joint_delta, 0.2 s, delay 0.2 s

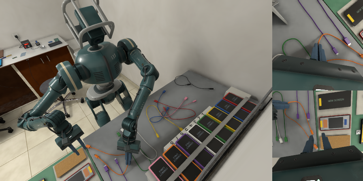R joints 5 63 6 131 66 -98 26, 381 -345 127, 34 6 -94, 15 -99 0, 28. L joints 90 -11 -119 60 90 -36 26, 541 -183 27, 33 -41 -85, -79 -62 0, 2. Torso joints 378. Base. Camera 834 -258 766, -63 40 -66, 61 79 -10

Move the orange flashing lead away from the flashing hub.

R499500500500500500500500 L490498502484503501486498
